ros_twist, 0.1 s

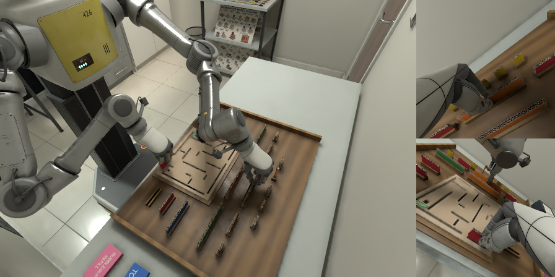R 484 -117 72, -7 4 -100, 100 0 -7, 0, tips 17 43 135, 18 60 135, 7 49 68, -11 46 60. L 792 -37 48, 0 0 -100, -100 0 0, 0, tips 17 -42 134, 18 -59 135, 7 -49 68, -11 -47 60. Base. Camera 865 -427 698, -35 55 -76, 86 50 -3

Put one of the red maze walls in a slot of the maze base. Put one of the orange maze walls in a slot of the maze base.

right_twist: {linear: {x: 0.004, y: 0.000, z: -0.028}, angular: {x: 0.00, y: 0.00, z: 0.00}}
right_gripper: {position: 0.000}
right_thumb: {thumb_x: 0.000, thumb_y: 0.000, thumb_z: 0.000}
right_index: {index_x: 0.000, index_y: 0.000, index_z: 0.000}
right_middle: {middle_x: 0.000, middle_y: 0.000, middle_z: 0.000}
right_ring: {ring_x: 0.000, ring_y: 0.000, ring_z: 0.000}
left_twist: {linear: {x: 0.000, y: 0.000, z: 0.000}, angular: {x: 0.00, y: 0.00, z: 0.00}}
left_gripper: {position: 0.000}
left_thumb: {thumb_x: 0.000, thumb_y: 0.000, thumb_z: 0.000}
left_index: {index_x: 0.000, index_y: 0.000, index_z: 0.000}
left_middle: {middle_x: 0.000, middle_y: 0.000, middle_z: 0.000}
left_ring: {ring_x: 0.000, ring_y: 0.000, ring_z: 0.000}
cmd_vel: {linear: {x: 0.000, y: 0.000}, angular: {z: 0.00}}
